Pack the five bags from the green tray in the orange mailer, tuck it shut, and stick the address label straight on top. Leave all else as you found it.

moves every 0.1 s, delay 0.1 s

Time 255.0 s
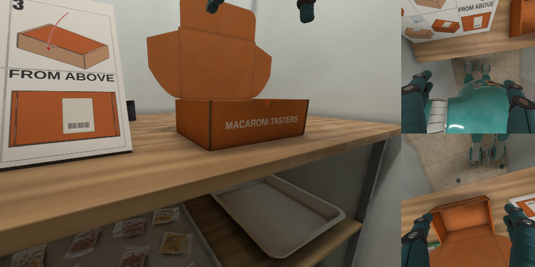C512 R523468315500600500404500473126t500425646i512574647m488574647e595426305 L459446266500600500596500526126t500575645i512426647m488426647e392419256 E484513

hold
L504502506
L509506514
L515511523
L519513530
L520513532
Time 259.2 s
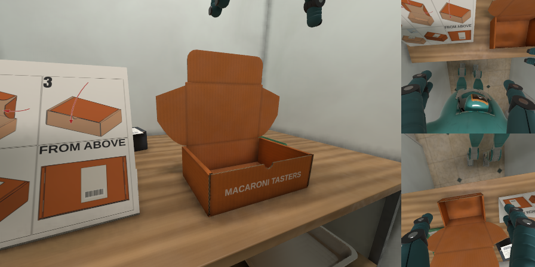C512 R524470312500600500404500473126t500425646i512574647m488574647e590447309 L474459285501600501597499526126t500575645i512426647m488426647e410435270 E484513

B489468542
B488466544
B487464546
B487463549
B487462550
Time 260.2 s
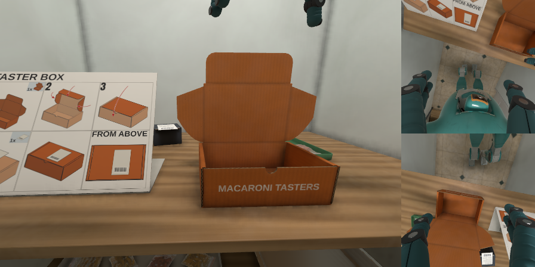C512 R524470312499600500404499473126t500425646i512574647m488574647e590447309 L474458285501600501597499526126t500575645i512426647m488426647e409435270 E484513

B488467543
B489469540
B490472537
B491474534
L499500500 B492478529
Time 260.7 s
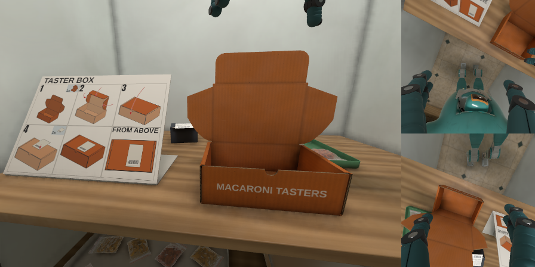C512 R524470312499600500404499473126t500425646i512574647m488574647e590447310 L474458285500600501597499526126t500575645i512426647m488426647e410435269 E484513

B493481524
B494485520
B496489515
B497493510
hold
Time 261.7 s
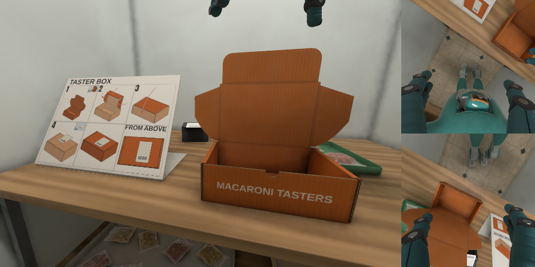C512 R524470312499600500404499473126t500425646i512574647m488574647e590447309 L474458285500600501597499526126t500575645i512426647m488426647e410435270 E484513

E485499
E458497
E427495
E408494
E409495
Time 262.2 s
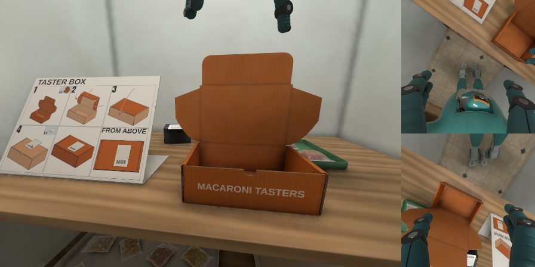C512 R512470314499600500409499459126t500425646i512574647m488574647e577447321 L466459281500600501592499540126t500575645i512426647m488426647e404436256 E476512

E433496
hold
hold
hold
hold
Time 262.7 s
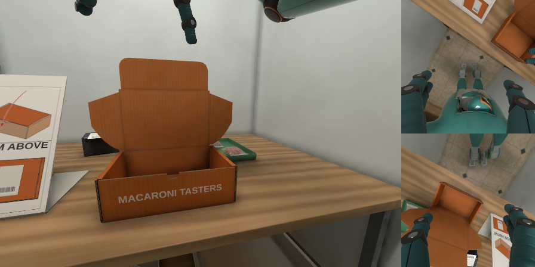C511 R483471313499600500427499432126t500425646i512574647m488574647e543448341 L451459266500600501573499568126t500575645i512426647m488426647e400436223 E457511

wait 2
R500500501t500501500i500499500m500499500
R498500506503499503500t500509500i500491500m500491500e508496500
R496500512507498507500t500512500i500488500m500488500e516491498
R495498517510496510500t500511500i500489500m500489500e523488497
R493497521513495512500t500508499i500490499m500490499e525486495
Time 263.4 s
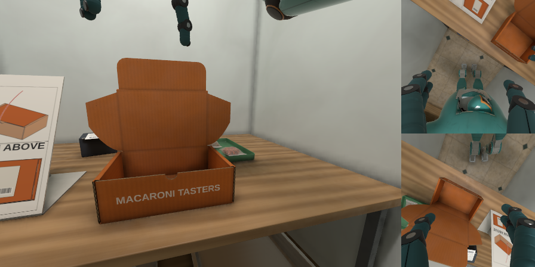C511 R481471317492599507429499430112t500435646i512564647m488564647e548445340 L451459266500600501573499568126t500575645i512426647m488426647e400436223 E456511

R492494523514495512500t500507500i500489500m500489500e524488495
R492493523514496512500t500506500i500489500m500489500e519496497
R492491524515496512500t500506500i500495500m500495500e519499498
R493490524515496511500t500507500i500496500m500496500
R494486524515497511500t500507500i500496500m500496500
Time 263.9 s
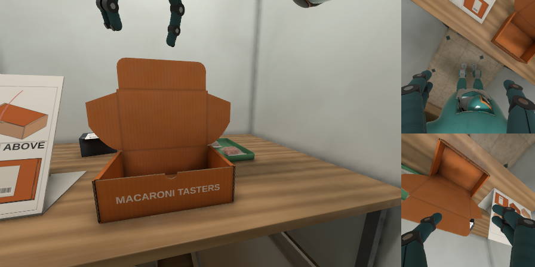C511 R476467330469590531435504424090t500444646i512551647m488551647e559442338 L451459266500600501573499568126t500575645i512426647m488426647e400436223 E456511

R494486525516497510500t500499500i500497500m500497500
R494484526517497510500t500507501i500490500m500490500
R494483527517498510500t500502500i500498500m500498500
R495482528516499509500t500504500
R496481529516499509500t500506499i500497500m500497500
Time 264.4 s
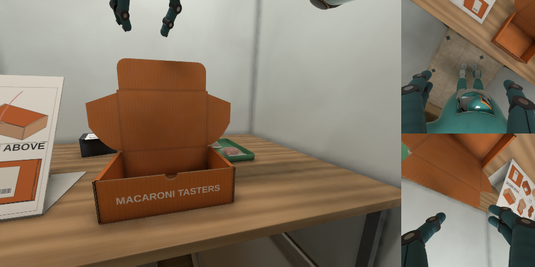C511 R472459343453572552437514424076t500451646i512544647m488544647e565443338 L451459266500600501573499568126t500575645i512426647m488426647e400436223 E456511

R497480531517499509500t500501500i500502500m500502500
R498480533518500509500
R499481536518501508500t500498500
R499482538518501507500
R501484541518501506500
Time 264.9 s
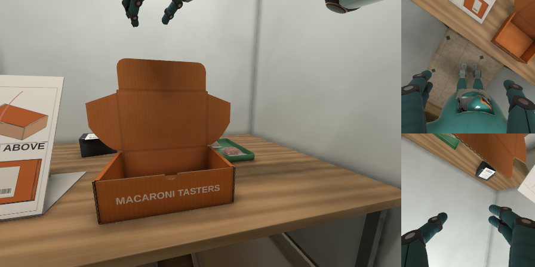C511 R471447362444544570434528430077t500453646i512546647m488546647e572446336 L451459266500600501573499568126t500575645i512426647m488426647e400436223 E456511

R502487544518502504500
R504490545519502503500
R505493544519501501500
R507496542519500499500
R508499540519499497500
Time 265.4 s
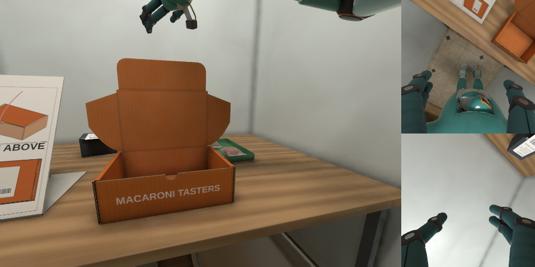C511 R472440386444513581430545444077t500452646i512547647m488547647e577450336 L451459266500600501573499568126t500575645i512426647m488426647e400436223 E456511

R507503535519498495500
R505506530518498494500
R504510526517497492500
R503513522515495490500
R503515517514494489500
